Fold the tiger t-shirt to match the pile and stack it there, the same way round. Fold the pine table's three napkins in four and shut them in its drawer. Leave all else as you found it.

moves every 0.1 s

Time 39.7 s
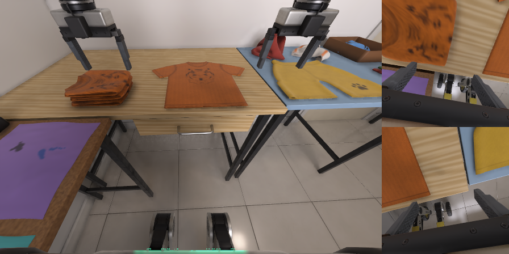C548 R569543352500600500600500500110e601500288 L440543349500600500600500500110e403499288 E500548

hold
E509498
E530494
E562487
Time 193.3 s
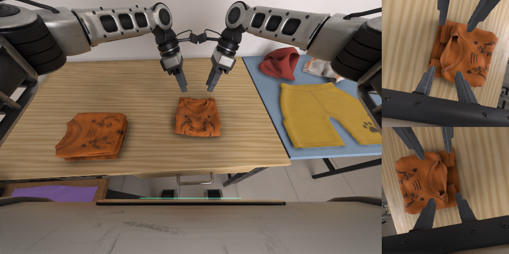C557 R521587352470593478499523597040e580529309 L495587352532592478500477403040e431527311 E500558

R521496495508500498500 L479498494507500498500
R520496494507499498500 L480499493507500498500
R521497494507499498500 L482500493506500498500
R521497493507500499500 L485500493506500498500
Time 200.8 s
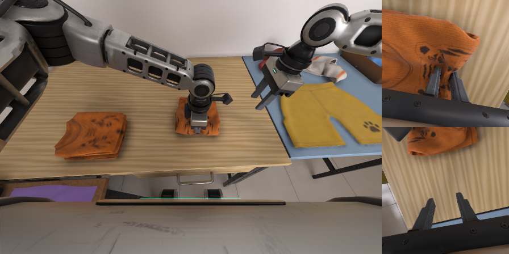C557 R557581327483598500499500600043e619521279 L508606317500600501495501400016e441523313 E500558

L500502503
L500502503500500501492
L499503503500500500492
L499503503500500500500
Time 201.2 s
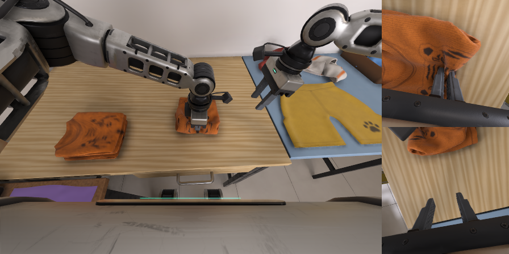C557 R557581327483598500499500600043e619521279 L508606318500600500495500400007e442523313 E500558

L499502503
hold
hold
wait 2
L499495504
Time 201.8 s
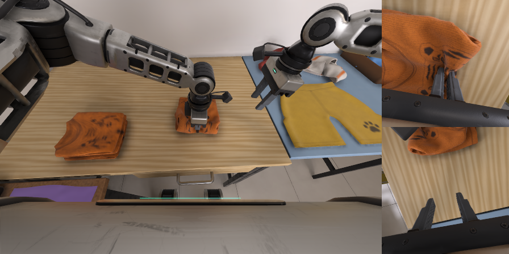C557 R557581327483598500499500600043e619521279 L508606319500600500495500400007e442523313 E500558

L499487507
L500483508
L500482508
L500482508
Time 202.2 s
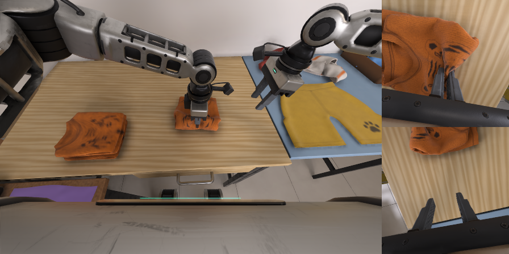C557 R557581327483598500499500600043e619521279 L508599322500600500495500400007e440520312 E500558

L500482508
L500482508
L500482508e500489499
L500482508
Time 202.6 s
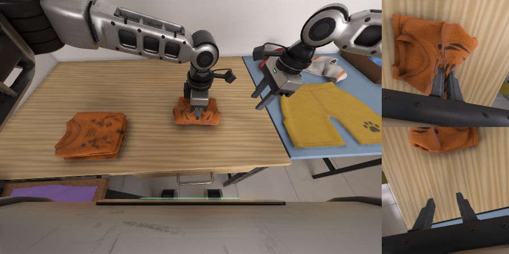C557 R557582327483598500499500600043e619521279 L508592325500600500495500400007e440517312 E500558

L500483507
L500490504
hold
hold
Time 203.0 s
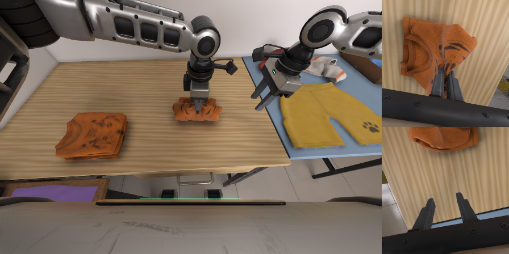C557 R557582327483598500499500600043e619522279 L508587327500600500495500400007e440515312 E500558

hold
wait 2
L500490505
L500480511
L499475513
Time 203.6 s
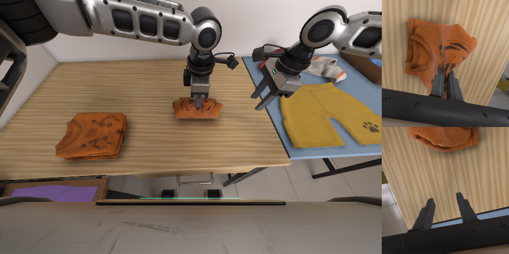C557 R557582327483598500499500600043e619522279 L508583329500600501495501400007e440513311 E500558

L499476512
L499476511
L499476508e501487497
L498476506e501487497
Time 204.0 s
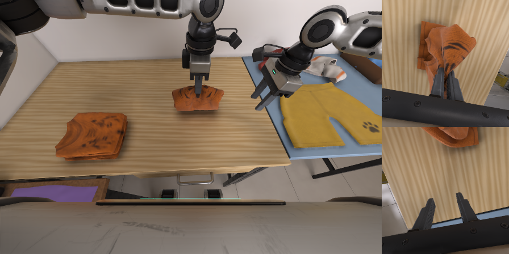C557 R557582327483598500499500600043e619522279 L507572334500600500495500400007e440509310 E500558

L498475504e500488497
L497474502500497500500e498487496
L495472500500495500500
L493471499500494500500
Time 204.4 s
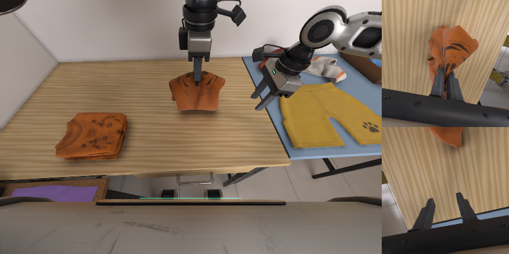C557 R557582327483598500499500600043e619522279 L506561335500600500499500400007e439503309 E500558

L491470499500494500500
L488469498500494500500
L486470498500494500500
L486473498499494500500e490486492
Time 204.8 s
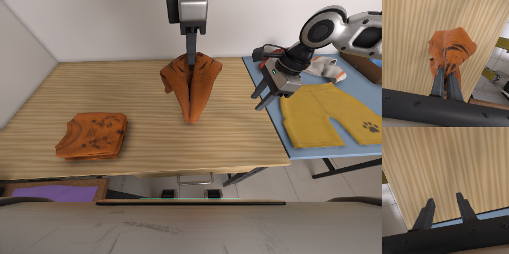C557 R557582327483598500499500600043e619522279 L501548334500600501508501400007e435498306 E500558

L485476498499494500500e490486491
L483481497500494501500
L482487497500494501500
L481491497500490500500
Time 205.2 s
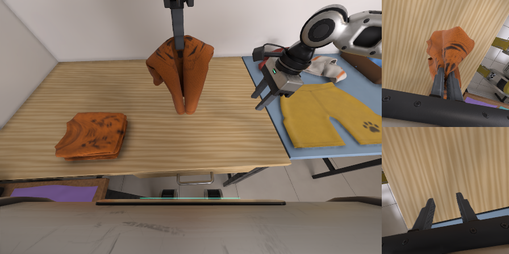C557 R557582327483598500499500600043e619522279 L494539333499600500517500402007e429493302 E500558

L479494496500486500500
L476495494500485500500
L473496493500485500500
L470496492500485500500
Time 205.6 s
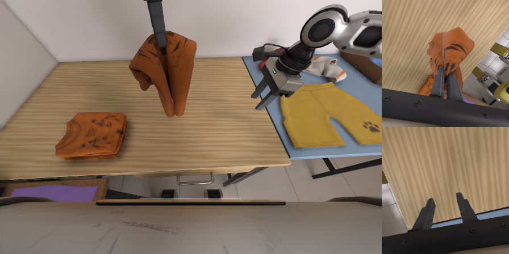C557 R557582327483598500499500600043e619522279 L483536331500600501538501408007e420492299 E500558

L467496491499485500500e472497484
L465497489499485500500
L464497489500485500500
L463497489500485500500
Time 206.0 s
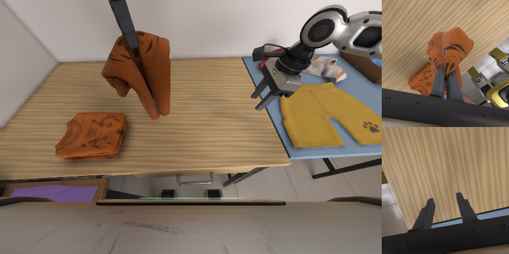C557 R557582327483598500499500600043e619522279 L468535326500600500558500419007e406492291 E500558

L462497488500485500500
L461497487500485501500e472505476
L460497488500484501500e473505474
L461498488499484500500e474508474
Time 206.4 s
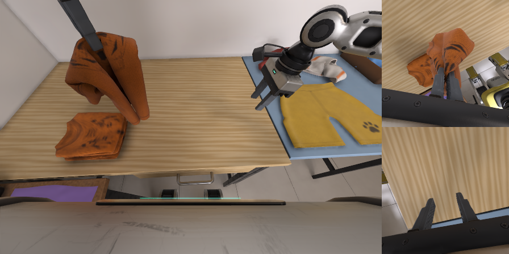C557 R557582327483598500499500600043e619522279 L451534321500600501576501435007e393495280 E500558

L461499489499485500500
L462499489500485500500
L463498489500485500500
L465498490500485501500
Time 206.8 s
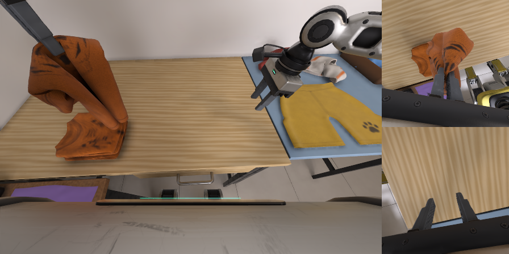C557 R557582327483598500499500600043e619522279 L434533316500600501589500454007e383501269 E500558

L467499491499485501500
L467500492499488500500
L466500492500490500500
L465501492500491501500
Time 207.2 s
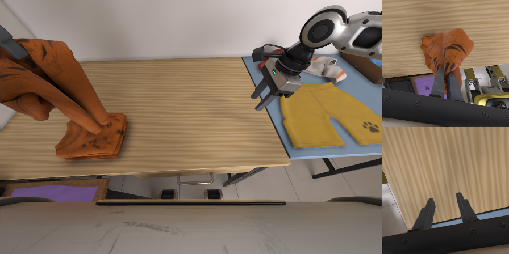C557 R557582327483598500499500600043e619522279 L420533312500600500596500472007e378507261 E500558

L464501492500492501500e491512479
L464501492500492500500e492509477
L465501491500492500500e494505477
L467501492500492501500e496501479
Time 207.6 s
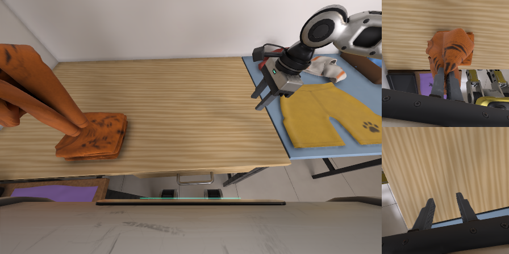C557 R557582327483598500499500600043e619522279 L404534309500600500599500484007e374511251 E500558

L469501493500491501500e497500480
L475501495500492500500e498500485
L485500498500495500500e499501493
L495500500e500500498
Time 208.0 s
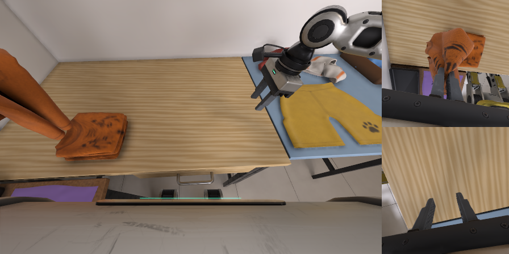C557 R557582327483598500499500600043e619522279 L393534307500600500600500494007e373512245 E500558

hold
hold
hold
hold
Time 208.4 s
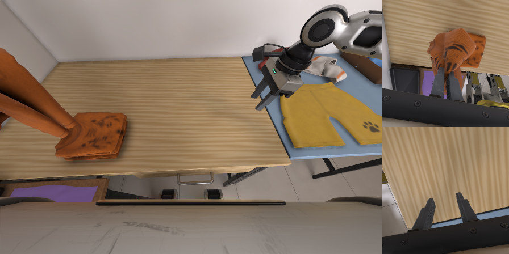C557 R557582327483599500499500600043e619522279 L393534307500600500600500495007e373511245 E500558

E501499
E515494
E543484
E578472
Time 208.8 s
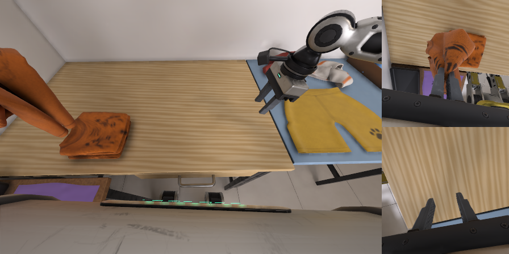C556 R562582323483598501505500600043e622522271 L398534313500600500599500489007e374512252 E503557

E608462
E626455
E629454
E616458
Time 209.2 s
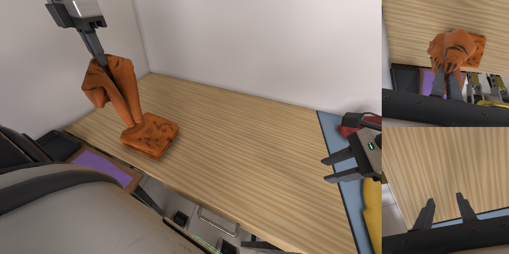C546 R597585281485598509552500585043e624525207 L447537351500600500582500442007e398514309 E532547

E588468
E552481
hold
hold
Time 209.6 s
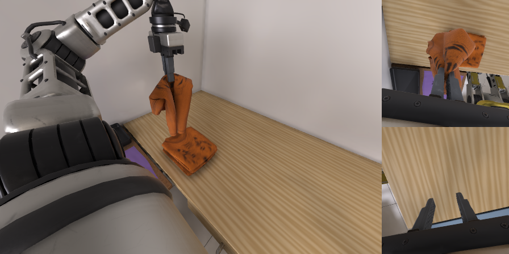C539 R607587249489598513575500566043e611527170 L485539360500600500561500421007e425516335 E549540

hold
hold
hold
hold
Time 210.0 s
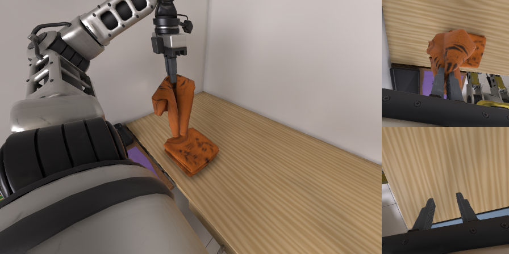C539 R607587248489599513576500565043e610527169 L486539360500600500560500420007e426516336 E550540

hold
hold
hold
hold
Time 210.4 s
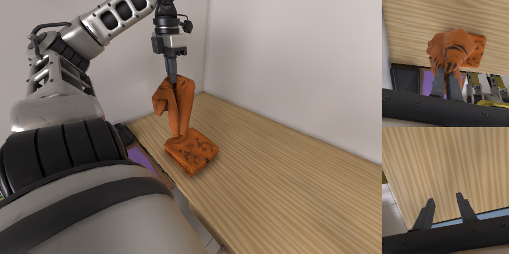C539 R607587248489598513576500565043e610527169 L486539360500600500560500420007e426516336 E550540

hold
hold
hold
hold
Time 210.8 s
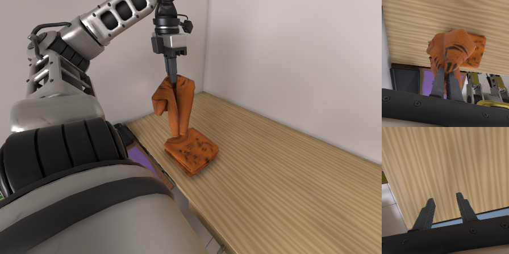C539 R607587248489599513576500565043e610527169 L486539360500600500560500420007e426516336 E550540

hold
hold
E498501
E483506
E454516
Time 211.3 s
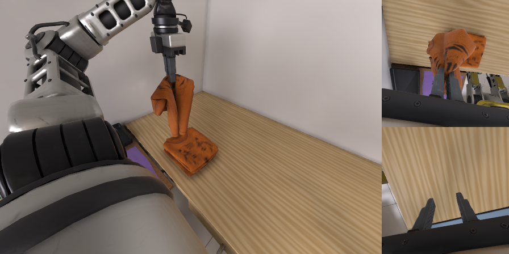C540 R607587250489598513575500567043e611527171 L484539360500600500562500421007e424516334 E549540

E420529
E390540
E373546
E372546
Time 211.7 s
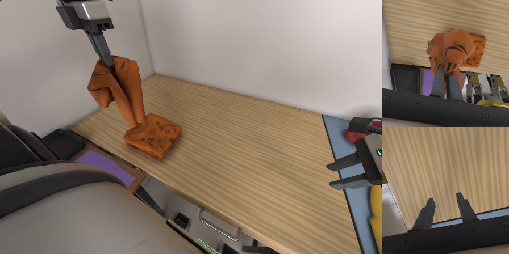C548 R591584292484599507542500591043e626524222 L434537344500600500588500452007e390514297 E525549

E386541
E415530
E451518
hold
